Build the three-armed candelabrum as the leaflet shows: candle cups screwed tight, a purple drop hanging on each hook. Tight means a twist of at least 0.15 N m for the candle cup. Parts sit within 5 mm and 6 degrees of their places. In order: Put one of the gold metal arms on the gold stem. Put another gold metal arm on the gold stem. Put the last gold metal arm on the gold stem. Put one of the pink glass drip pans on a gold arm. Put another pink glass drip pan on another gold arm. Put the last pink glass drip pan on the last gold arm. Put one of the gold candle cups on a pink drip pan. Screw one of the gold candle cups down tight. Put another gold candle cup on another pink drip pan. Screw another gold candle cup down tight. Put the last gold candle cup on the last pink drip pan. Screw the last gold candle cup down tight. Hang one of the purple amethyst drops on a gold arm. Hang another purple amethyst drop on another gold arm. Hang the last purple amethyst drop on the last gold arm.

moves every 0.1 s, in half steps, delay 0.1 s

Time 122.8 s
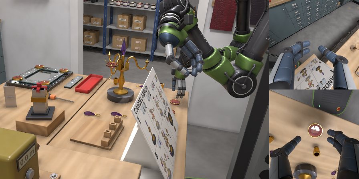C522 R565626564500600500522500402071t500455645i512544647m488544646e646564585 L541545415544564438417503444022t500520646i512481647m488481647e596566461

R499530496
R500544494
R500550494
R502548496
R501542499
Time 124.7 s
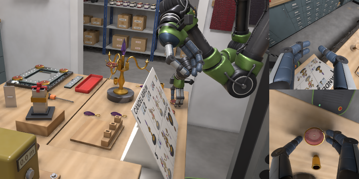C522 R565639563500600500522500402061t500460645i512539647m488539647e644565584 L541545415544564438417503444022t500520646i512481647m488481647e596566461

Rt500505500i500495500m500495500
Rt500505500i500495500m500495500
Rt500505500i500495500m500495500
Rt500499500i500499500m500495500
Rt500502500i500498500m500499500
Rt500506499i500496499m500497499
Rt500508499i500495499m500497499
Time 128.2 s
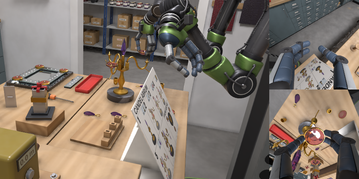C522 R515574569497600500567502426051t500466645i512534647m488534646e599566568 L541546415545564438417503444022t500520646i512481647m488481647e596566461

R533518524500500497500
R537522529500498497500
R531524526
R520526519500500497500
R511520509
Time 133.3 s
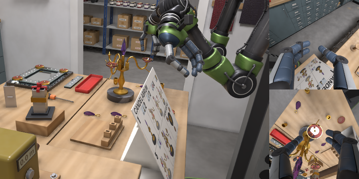C522 R522575574498600500567501426064t500459645i512540647m488540646e606568570 L541545415544564438417503444022t500520646i512481647m488481647e596566461

R567508416496510520500m500504500
R583522398496512522500
R586550396495512521500
R582578405493512517500
R568606420492510510500
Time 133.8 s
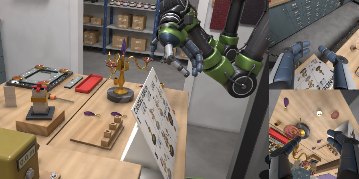C522 R538583553483598498559509420071t500455645i512543647m488544646e625569575 L542545415544564438417503444022t500520646i512481647m488481647e596566461

R559624431493510501500
R554632438495512491500
R556634439497514484500
R556632439500518476500
R553628442504520472500
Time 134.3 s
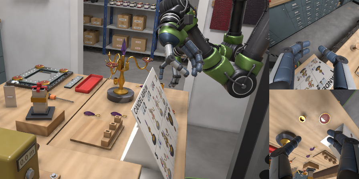C522 R548608540489599497553504415071t500455645i512543647m488544646e630568581 L541545415544564437417503444022t500520646i512481647m488481647e596566461

R539612457504516475500
R524590473504510483500
R512556489
R506528497
hold
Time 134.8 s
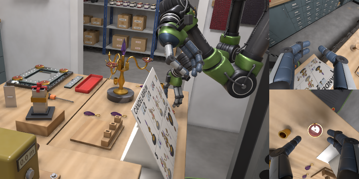C522 R554626535500600501546501411071t500455645i512543647m488544646e625568577 L541545415544564438417503444022t500520646i512481647m488481647e596566461

hold
hold
hold
R501514499
R500528497
R502544496
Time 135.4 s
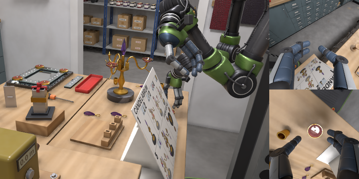C522 R554628534500600501546500411071t500455645i512543647m488544646e625568577 L541545415544564438417503444022t500520646i512481647m488481647e596566461

R500550494499500501500
R500548497
R501542499
R501530501
R501520501
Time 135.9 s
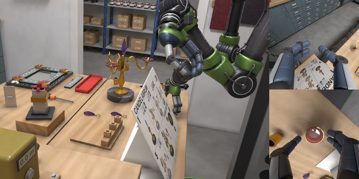C522 R554637534500600500546500411071t500455645i512543647m488544646e624568576 L541545415544564438417503444022t500520646i512481647m488481647e596566461

hold
hold
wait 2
Rt500505500i500495500m500495500
hold
Rt500505500m500495500
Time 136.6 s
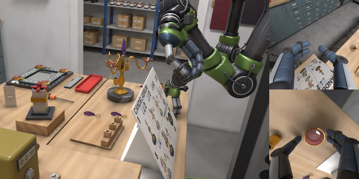C522 R553639534500600500546500411065t500459645i512540647m488541646e624568576 L541545415544564438417503444022t500520646i512481647m488481647e596566461

Rt500505500i500495500m500495500
Rt500505500i500495500m500495500
Rt500505500i500495500m500495500
Rt500505500i500495500m500495500
Rt500505500i500495500m500495500
Rt500499500i500499500m500499500
Rt500503499i500497499m500498499
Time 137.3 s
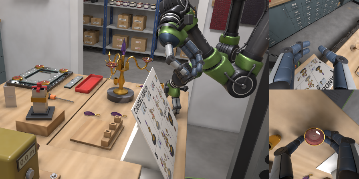C522 R553639534500600500546500411053t500464645i512534647m488534647e624568576 L541545415544564438417503444022t500520646i512481647m488481647e596566461

Rt500507499i500495499m500496499
hold
Ri500495499m500495500
Rt500507499i500494499
hold
Rm500495499
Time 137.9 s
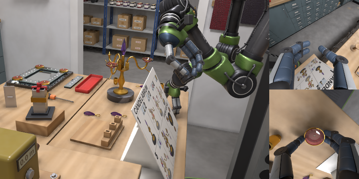C522 R553639534500600500546500411051t500466645i512534647m488533647e624568576 L541545415544564438417503444022t500520646i512481647m488481647e596566461

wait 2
R501482501
R496462501
R483428502499502501500
R464402505498502504500
R437390508498504510500
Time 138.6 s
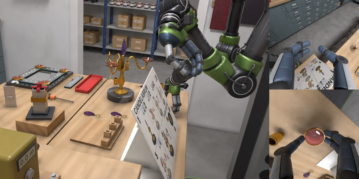C522 R551629534499600499546500411051t500466645i512534647m488533646e624568576 L541545415544564438417503444022t500520646i512481647m488481647e596566461

R413392514498504513500
R394398517499504514500
R383402519501502516500
R380404519501500516500
R381402521502498517500
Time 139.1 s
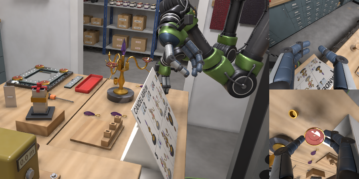C522 R532610537491600498544503410050t500466645i512534647m488533646e614568568 L541545415544564438417503444022t500520646i512481647m488481647e596566461

R384400521502498517500
R388398522503496516500
R390396524502494514500
R390396527504492513500
R389400535502494511500
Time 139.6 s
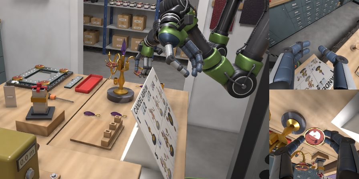C522 R507589541480598499546508412050t500466645i512534647m488533646e597565561 L541545415544564438417503444022t500520646i512481647m488481647e596566461

R388406546
R388418563501502501500
R389430580500506497500
R394448598498512491500
R399464609496518487500
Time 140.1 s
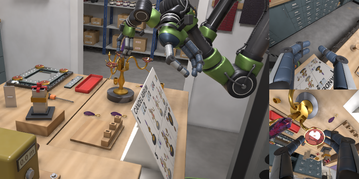C522 R481570555479598500545509411050t500466645i512534647m488533646e575556560 L541546415544564438417503444022t500520646i512481647m488481647e596566461

R406480622497522481500
R414494629497526479500
R422506635496528477500
R435516634496528477500
R460524614495524480500
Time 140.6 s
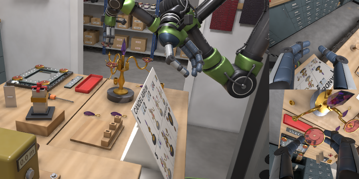C522 R464569579494600499531501405050t500466645i512534647m488533646e553541569 L541545415544564438417503444022t500520646i512481647m488481647e596566461

R487530587498518486500
R503524548499510493500
hold
hold
hold
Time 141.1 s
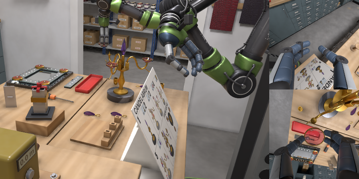C522 R461574593502600498521497402050t500466645i512534647m488533646e548536574 L541545415544564437417503444022t500520646i512481647m488481647e596566461

hold
hold
hold
hold
hold
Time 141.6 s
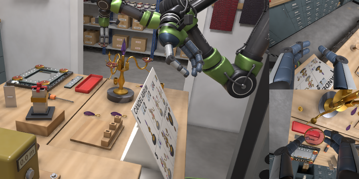C522 R461574593502600498521497402050t500466645i512534647m488533646e548536574 L541545415544564437417503444022t500520646i512481647m488481647e596566461

hold
hold
R503496500
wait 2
R515504502
R528510504
R542518508
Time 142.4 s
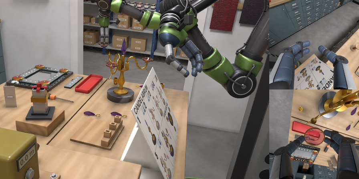C522 R462574593502600498521497402050t500466645i512534647m488533646e550537574 L541545415545564438417503444022t500520646i512481647m488481647e596566461

R548520508500498500500
R541522506
R531522504
R515520502
R507516502
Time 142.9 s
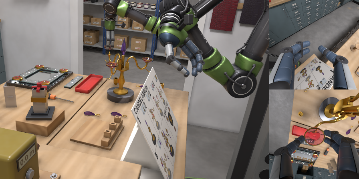C522 R469579594502600498522497403050t500466645i512534647m488533646e556544575 L541545415544564438417503444022t500520646i512481647m488481647e596566461

hold
hold
hold
hold
R504498499501500499500
R504502499
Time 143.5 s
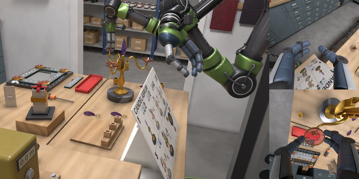C522 R470580594502600498522498403050t500466645i512534647m488533646e557544575 L541545415544564437417503444022t500520646i512481647m488481647e596566461

R501506499
R501508499
R503510500
R503510500
R503512500
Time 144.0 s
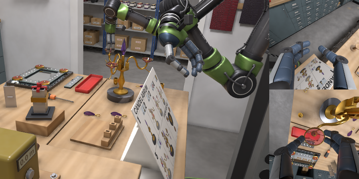C522 R470582594503600499522498403050t500466645i512534647m488533646e557544575 L541545415544564438417503444022t500520646i512481647m488481647e596566461

R503512500
R503512500
R503510500
R503508500
hold
